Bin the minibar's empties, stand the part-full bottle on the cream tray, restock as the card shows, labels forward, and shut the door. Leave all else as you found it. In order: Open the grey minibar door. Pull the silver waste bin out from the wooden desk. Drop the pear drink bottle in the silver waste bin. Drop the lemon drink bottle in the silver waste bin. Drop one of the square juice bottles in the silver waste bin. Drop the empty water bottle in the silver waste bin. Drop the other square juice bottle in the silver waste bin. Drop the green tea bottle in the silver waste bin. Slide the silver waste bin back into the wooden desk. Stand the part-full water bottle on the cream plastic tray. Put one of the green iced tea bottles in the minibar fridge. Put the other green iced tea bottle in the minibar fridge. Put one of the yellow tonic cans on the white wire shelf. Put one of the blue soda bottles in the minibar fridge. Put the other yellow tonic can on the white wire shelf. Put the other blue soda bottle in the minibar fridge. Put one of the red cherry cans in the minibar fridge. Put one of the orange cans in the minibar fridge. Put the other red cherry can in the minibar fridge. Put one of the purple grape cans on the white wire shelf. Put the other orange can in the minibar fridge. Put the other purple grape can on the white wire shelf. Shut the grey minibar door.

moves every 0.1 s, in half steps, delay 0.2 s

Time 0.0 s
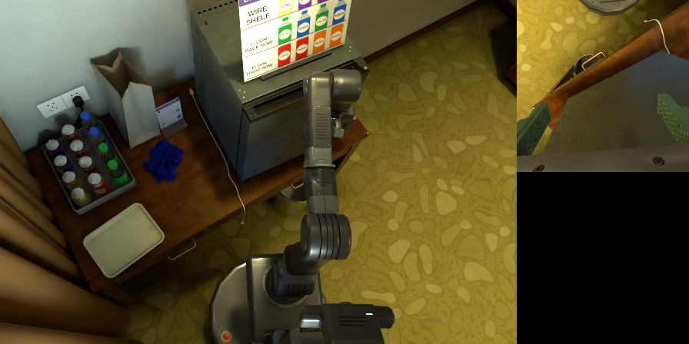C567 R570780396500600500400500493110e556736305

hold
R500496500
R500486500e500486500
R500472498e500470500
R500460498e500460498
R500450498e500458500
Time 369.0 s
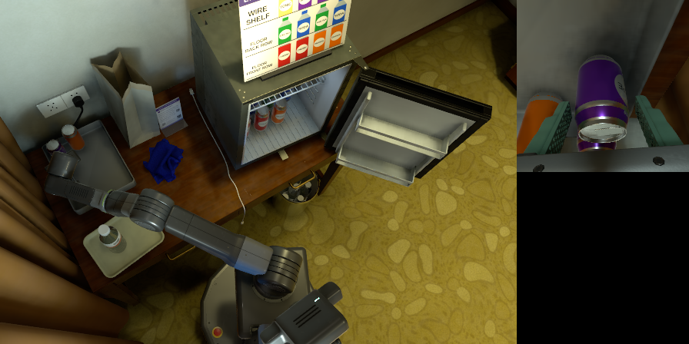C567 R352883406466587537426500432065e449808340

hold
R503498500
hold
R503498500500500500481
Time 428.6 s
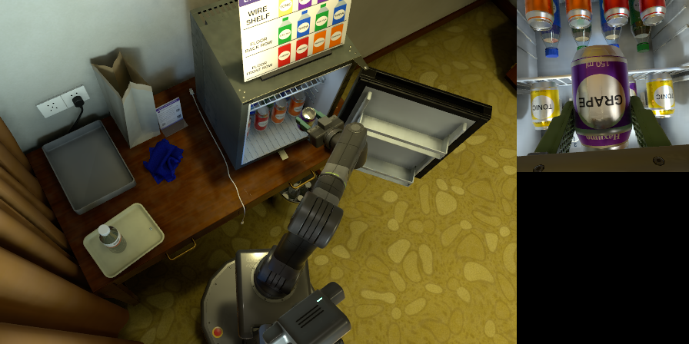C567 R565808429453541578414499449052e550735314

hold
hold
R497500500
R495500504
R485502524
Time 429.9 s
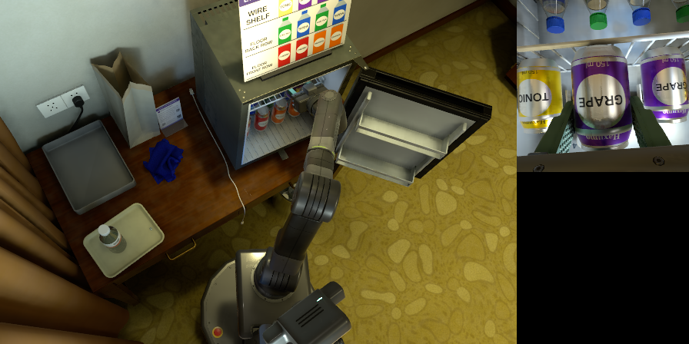C567 R552807459458540581411500454052e552738334

R488508521
R497504505
hold
hold
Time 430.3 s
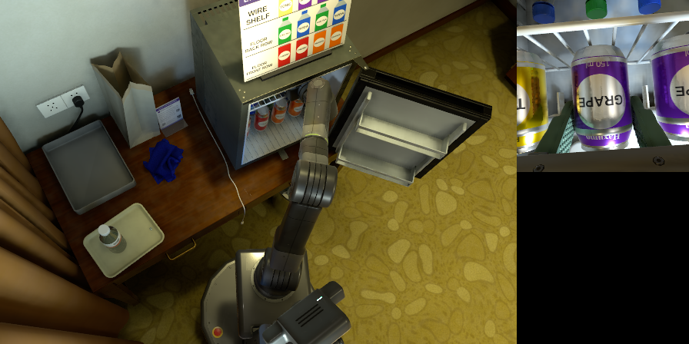C567 R548809467458540581411500454052e552740339

hold
R498498499500500500514
hold
hold
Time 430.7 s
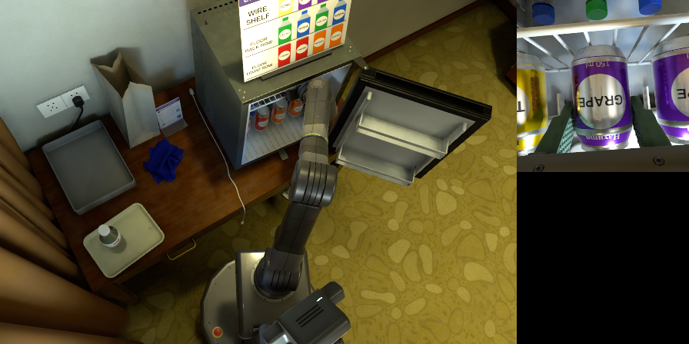C567 R548809467458540581411500454052e552740339

hold
hold
hold
R514498473
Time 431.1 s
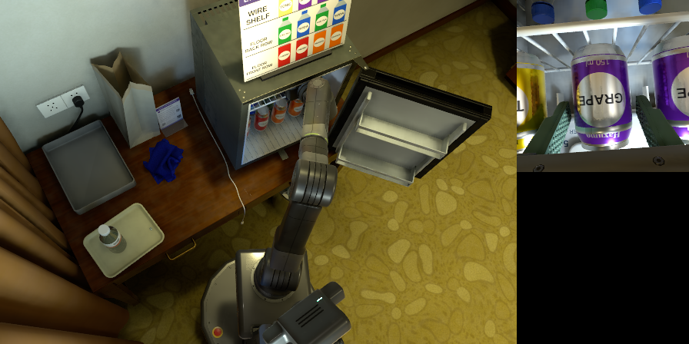C567 R548809467458540581411500454066e551740339

R528498446
R538496429498498499500
R543498422497494498500
R557498413492488494500
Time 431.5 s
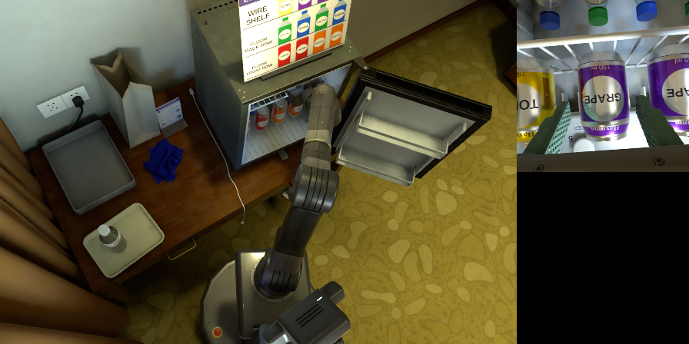C567 R553808458457541581412500453066e552738332

R569494402487486494500
R574480403486498492500
R572464409486514492500
R567446420487536494500
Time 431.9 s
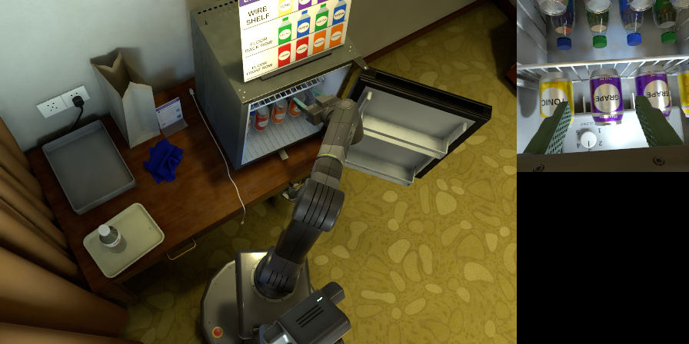C567 R567807438455548575414500448066e552736320

R560434432487552494500
R546442449491548496500
R532458469494534498500
R516480487496518499500
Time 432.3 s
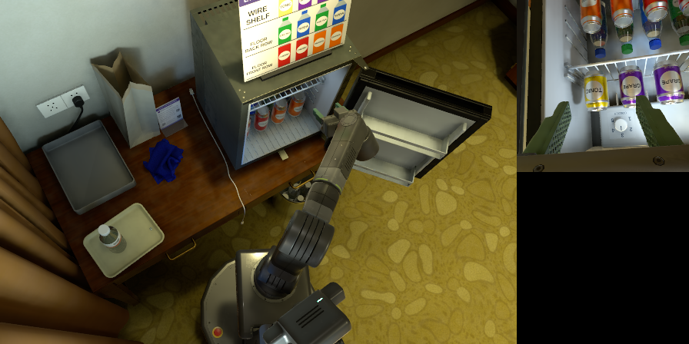C567 R580795423480556580403500476066e543735300

hold
hold
hold
hold
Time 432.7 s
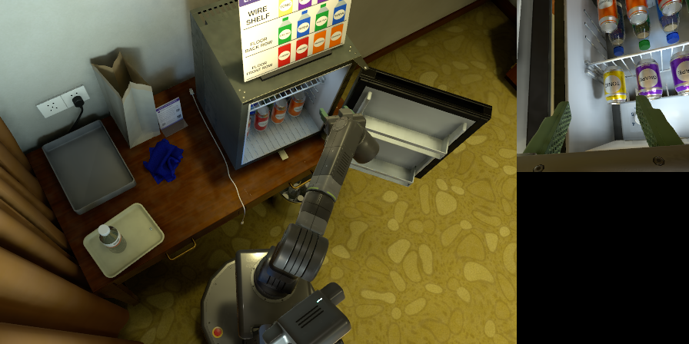C567 R582792421487558581401500484066e542735297

hold
hold
R499500502
hold
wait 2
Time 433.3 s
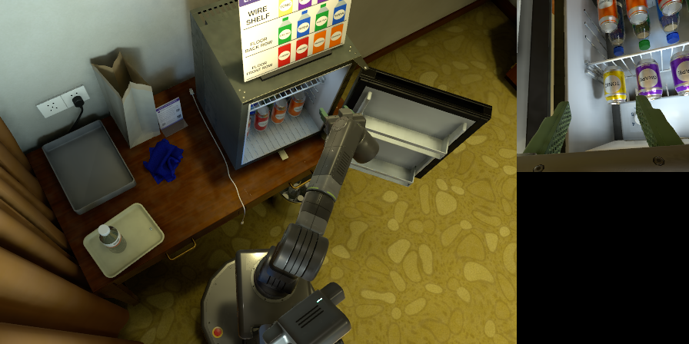C567 R582792422487558581401500484066e542735297

R500496500
R500486500e500486500
R500472500e500472500
R500460500e500462497
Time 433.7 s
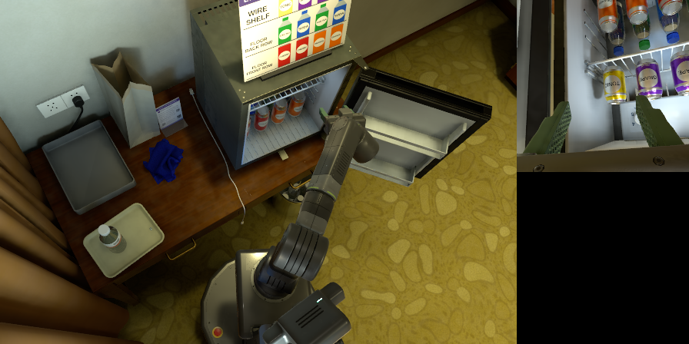C567 R582792422487558581401500484066e542734297

R498452499e498460496
R498452499e498458496
R500454500e500458497
R500460500e500460500
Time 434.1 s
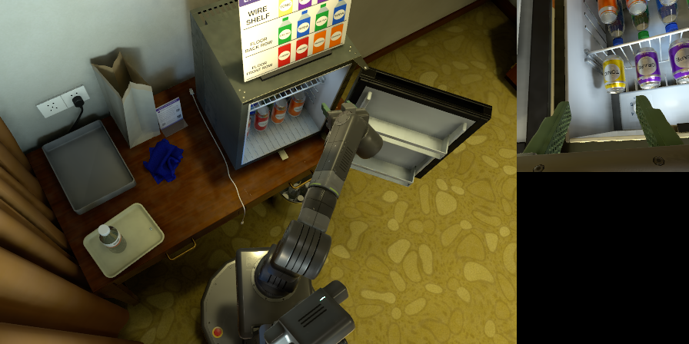C567 R582782422487558581401500484066e542726296

R500462500e500460500
R500462500e500460500
R500460500e500460500
R498462499e500460500
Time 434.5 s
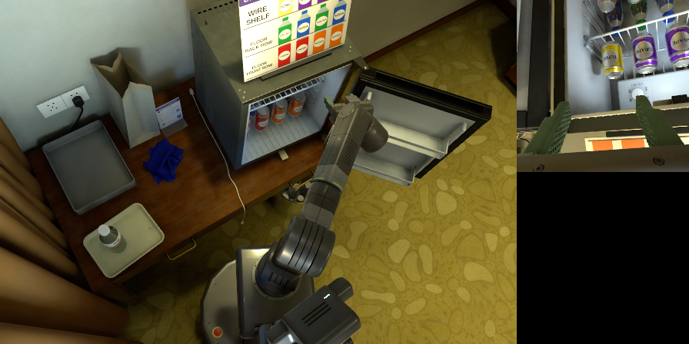C567 R582773422487558581401500484066e542717297

R498462499e498460499
R500460500e500460500
R499460502e500460500
R499464502e500460500
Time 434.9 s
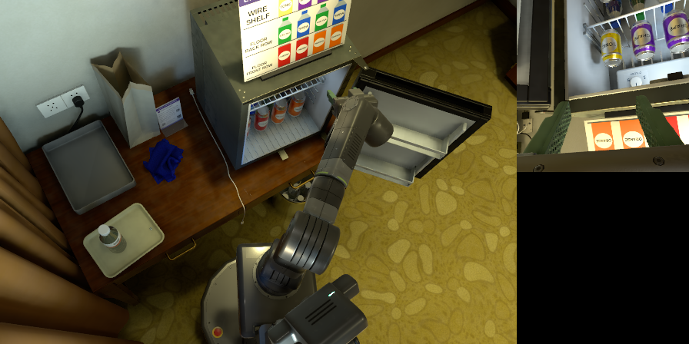C567 R582765422487558581401500484066e542708297

R498474499e502462501
Re500478500
hold
hold
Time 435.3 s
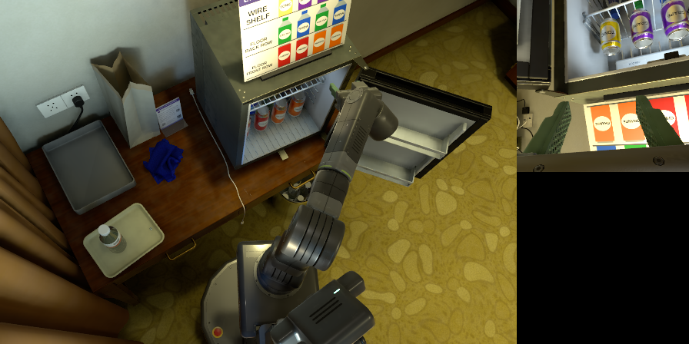C567 R582758422487558581401500484066e542701297

hold
hold
R526502494487492498460
R555508488470484494460
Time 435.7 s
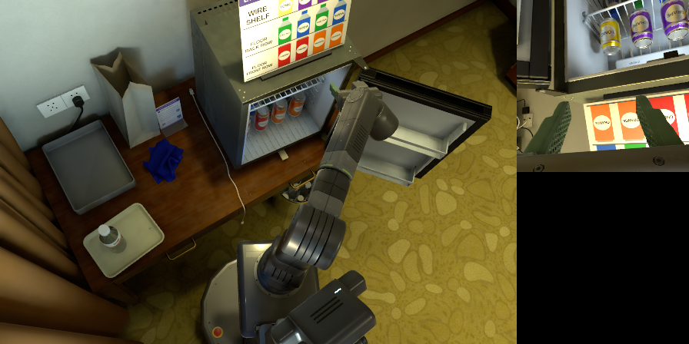C567 R582758422487558581401500484066e542701297

R587516481455476488460
R607518473444470482473
R620516472440466477500
R622514476441462473500
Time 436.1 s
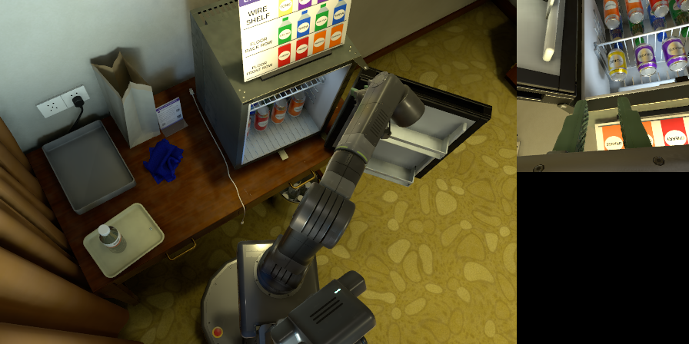C567 R599761417481580556405501467026e550701313

R616510492445456471500
R609504509452450468500
R594498533460444467500
R581494552469440468500
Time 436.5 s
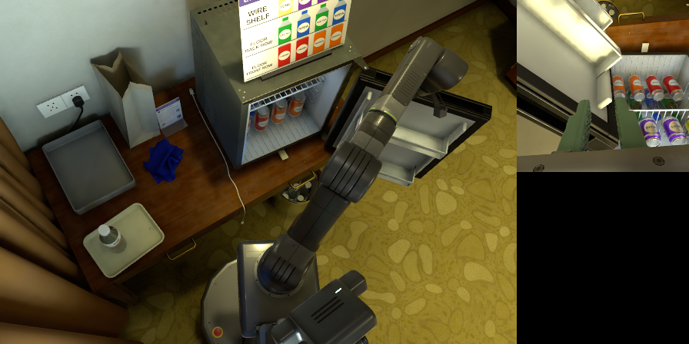C567 R624763415489598515421500438024e567708339

R566490566478438469500
R556488569485440472500
R542490559491452479500
R527492541496466485500
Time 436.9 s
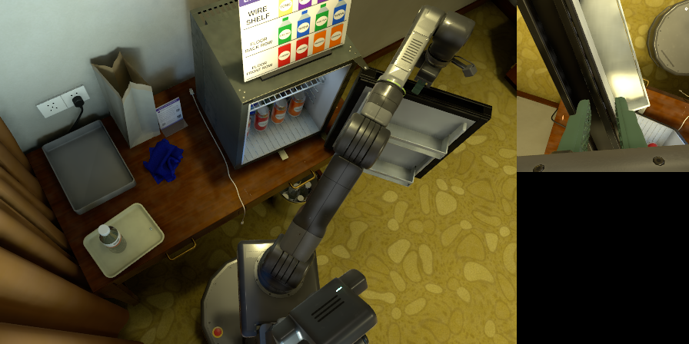C567 R640761428509600496456500410024e577721361

R512494521499482492500
hold
hold
hold
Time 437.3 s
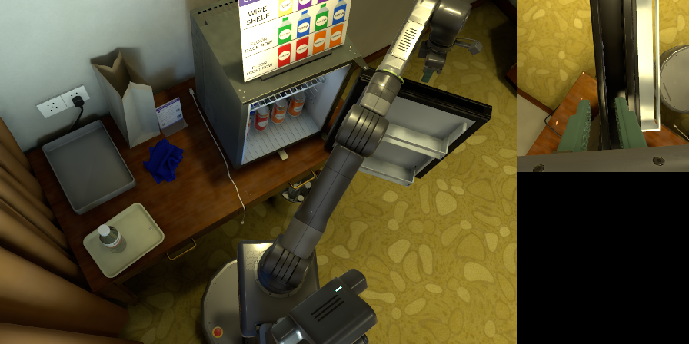C567 R644761434516599495470500405024e579726367

hold
hold
R496496495
hold
hold
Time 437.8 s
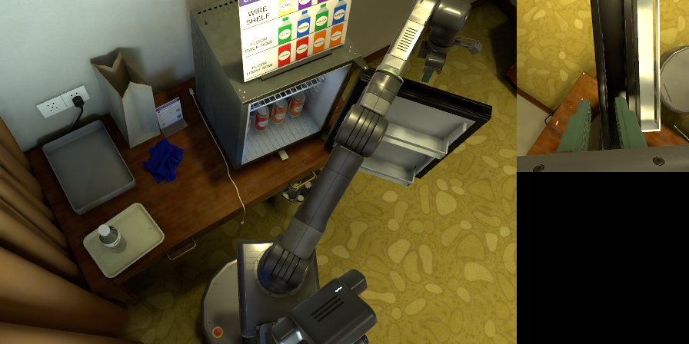C567 R644761434516599495470500405024e579726367

hold
R498518499500498500500
R499540502
R497552500500498500500
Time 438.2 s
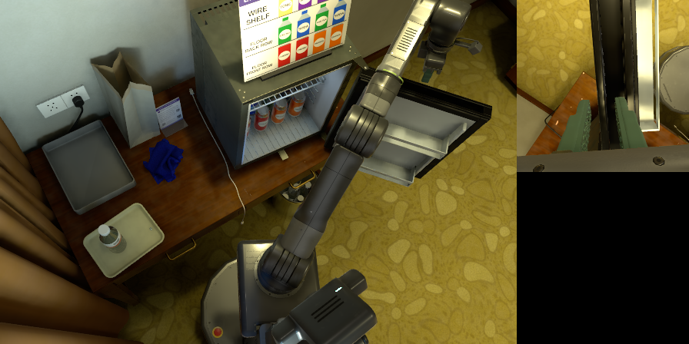C567 R644761434516599495470500405024e578725367

R497552498
R493536485500508500500
R491518471500518500500
R490504449502530501500
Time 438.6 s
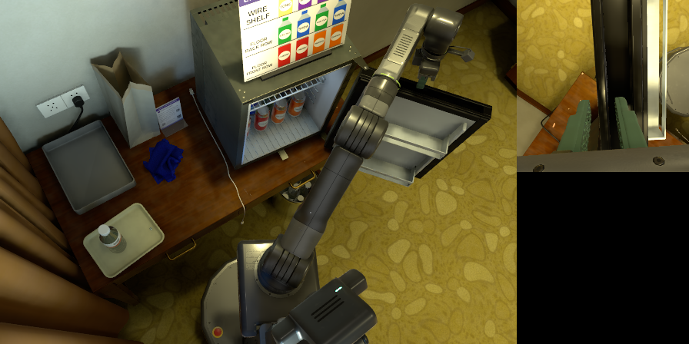C567 R644772434516599495471500404024e577723365

R488502427502540501500
R483498414502548504500
R475496411502552504500
R464498408502554504500
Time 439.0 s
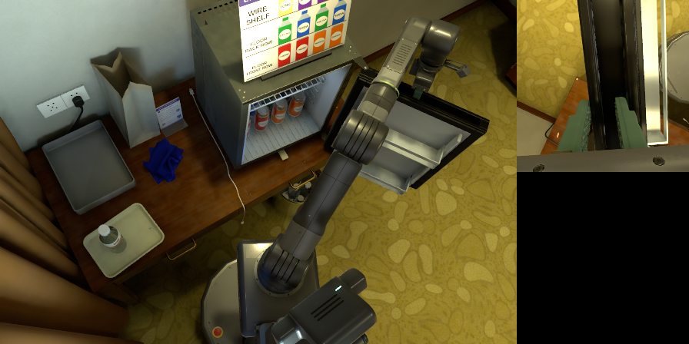C567 R642774423514599492448501414024e574716354

R453498410503554502500
R442498412503554502500
R431498417502554504500
R421498424503554502500
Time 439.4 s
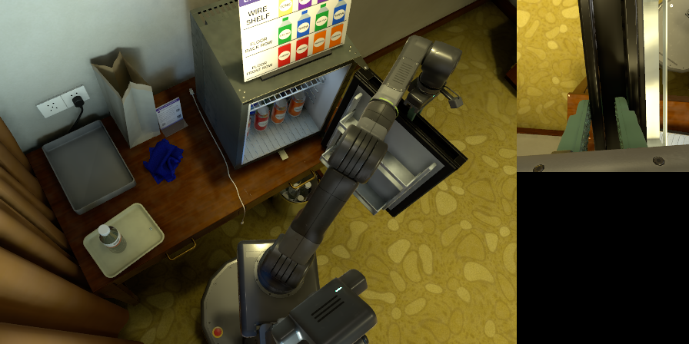C567 R634774404508599491419501442024e566708338

R411498432503554502500
R401498439503554502500
R394498449502554501500
R385498462503554500500
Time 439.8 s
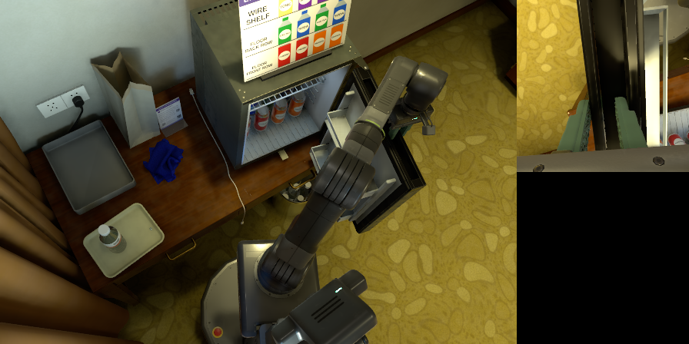C567 R616774388502600491402500479024e554702321

R379500473504554501500
R373500486504554501500
R371500499504552501500
R372498515504552501500
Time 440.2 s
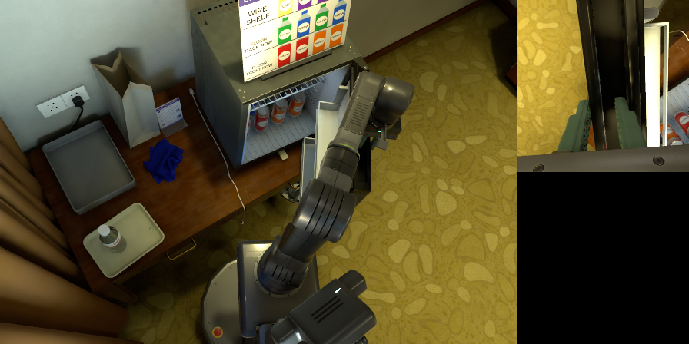C567 R591774381499600494402501520024e545701304

R373498527504552501500
R375500541503552500500
R379500554503550500500
R388500565504546501500
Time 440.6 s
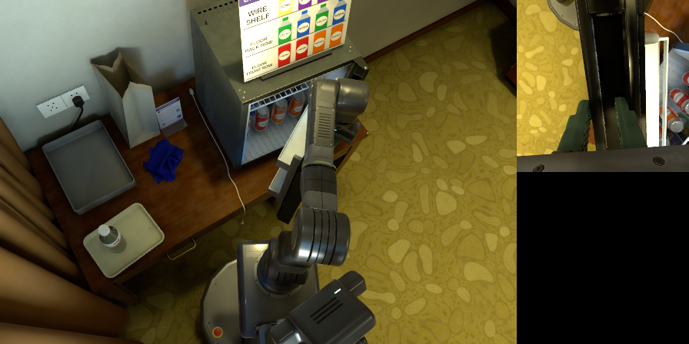C567 R564774384499600497417501556024e546701297

R400500569503544500500
R421498559503536500500
R444500548502524501500
R465498536502516501500
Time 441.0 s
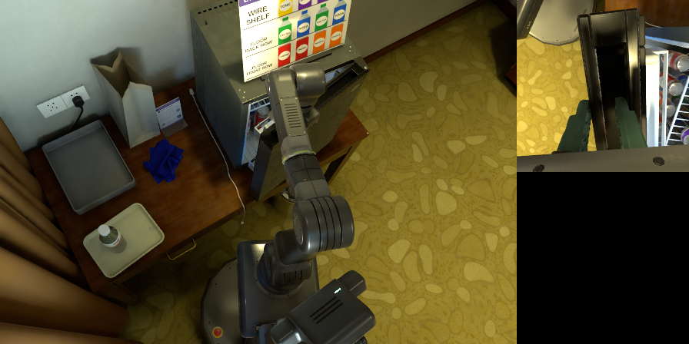C567 R541774397500600499440501580024e545701307

R478500531502514501500
R483500527502512501500
R487496522500510500500
R492476511501506498500
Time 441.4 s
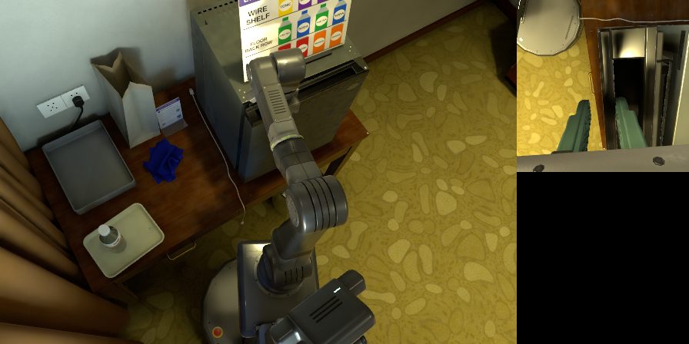C567 R533774405500600500451499587026e543701315

R495456507
R499442502
R501442498
R501464498
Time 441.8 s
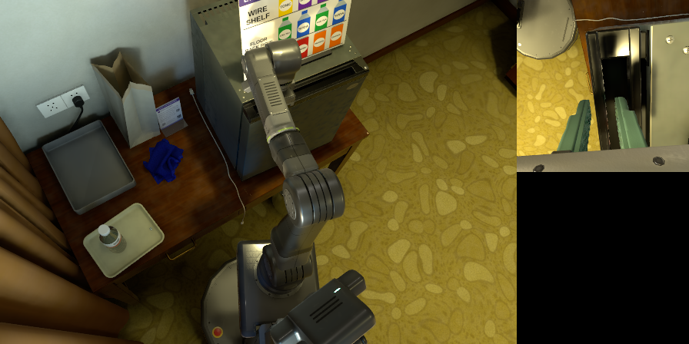C567 R532768408500600500455500589024e543701316

hold
hold
R501500498
hold
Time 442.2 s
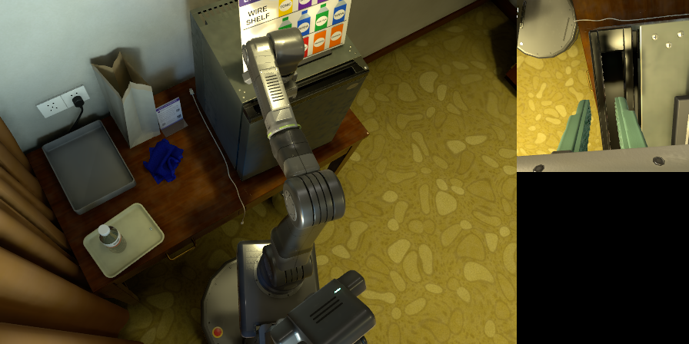C567 R532761408500600500455500589024e543701316

hold
R503500500
hold
R503500500
hold
R501500498
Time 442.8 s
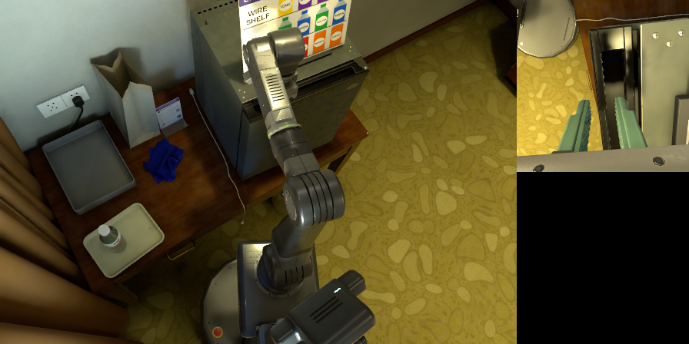C567 R532761408500600500455500589024e543701316

hold
R509498487500500500540
R522494466500500500540
R536490442500500500540
R549486424500500500540
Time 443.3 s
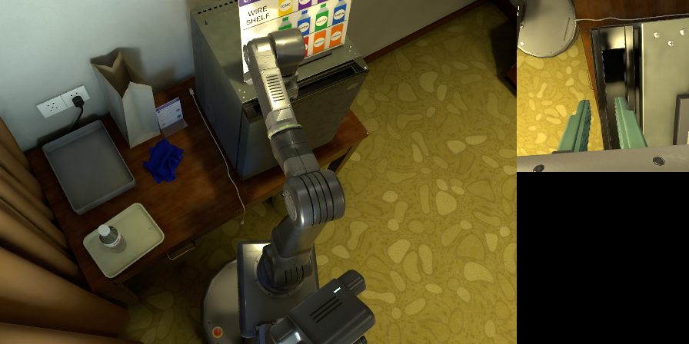C567 R534761406500600500455500589024e544701312

R549488427500500500540
R538490443500500500524
R520494468
R508498489
